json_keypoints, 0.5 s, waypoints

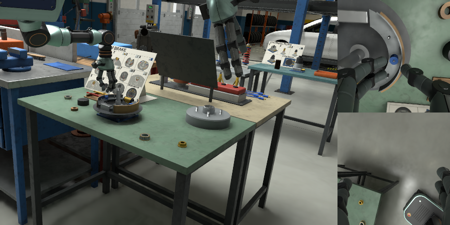R 434 -369 405, 42 -15 -90, -75 -61 -25, 126, tips 0 -75 146, 12 74 147, -12 74 147. L 469 496 117, 3 -5 -100, -38 92 -6, 21, tips 0 19 146, 12 -19 147, -12 -18 147. Base. Camera -62 -864 490, 52 79 -31, 85 -53 8
{"right": {"points": [383.6, -350.3, 512.7, 488.6, -323.7, 423.2, 379.1, -413.3, 387.2], "thumb": [0.0, -74.9, 145.6], "index": [11.5, 73.7, 146.7], "middle": [-11.5, 73.7, 146.7]}, "left": {"points": [464.9, 501.6, 237.3, 461.1, 514.7, 116.3, 476.5, 477.2, 118.6], "thumb": [0.0, 19.3, 145.7], "index": [11.5, -18.5, 146.6], "middle": [-11.5, -18.2, 146.6]}, "base": [0.0, 0.0, 0.000]}

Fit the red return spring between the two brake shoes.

{"right": {"points": [384.1, -350.4, 512.3, 489.2, -323.8, 423.0, 379.7, -413.5, 386.9], "index": [11.5, 73.6, 146.8], "middle": [-11.5, 73.6, 146.8]}, "left": {"points": [467.1, 502.0, 237.4, 462.2, 516.4, 116.6, 477.6, 478.9, 118.3], "thumb": [0.0, 19.8, 145.4], "index": [11.5, -18.9, 146.8], "middle": [-11.5, -19.7, 147.8]}, "base": [0.1, 0.0, 0.000]}
